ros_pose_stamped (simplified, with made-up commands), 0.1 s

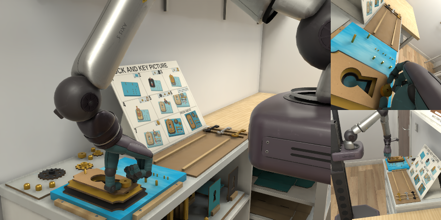R 407 115 44, 0 0 -100, -15 -99 0, 18, tips 17 24 107, 17 70 107, 6 44 74, -10 40 65, -21 39 59. Base. Camera 7 582 346, 53 -82 -22, -84 -55 0
pose: {position: {x: 0.4066, y: 0.1149, z: 0.0443}, orientation: {x: -0.997, y: 0.077, z: 0.001, w: 0.002}}
gripper: {position: 0.0180}
thumb: {thumb_x: 0.0166, thumb_y: 0.0240, thumb_z: 0.1067}
index: {index_x: 0.0169, index_y: 0.0704, index_z: 0.1073}
middle: {middle_x: 0.0061, middle_y: 0.0435, middle_z: 0.0741}
ring: {ring_x: -0.0102, ring_y: 0.0401, ring_z: 0.0653}
little: {little_x: -0.0213, little_y: 0.0391, little_z: 0.0594}
base: {forward: 0.0000, left: 0.0000, turn_left: 0.000}

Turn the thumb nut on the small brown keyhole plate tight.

pose: {position: {x: 0.4071, y: 0.1145, z: 0.0446}, orientation: {x: -0.963, y: -0.268, z: 0.002, w: 0.001}}
thumb: {thumb_x: 0.0172, thumb_y: 0.0231, thumb_z: 0.1062}
index: {index_x: 0.0168, index_y: 0.0704, index_z: 0.1073}
middle: {middle_x: 0.0065, middle_y: 0.0432, middle_z: 0.0740}
ring: {ring_x: -0.0102, ring_y: 0.0401, ring_z: 0.0656}
little: {little_x: -0.0210, little_y: 0.0388, little_z: 0.0595}
base: {forward: -0.0001, left: 0.0000, turn_left: 0.000}
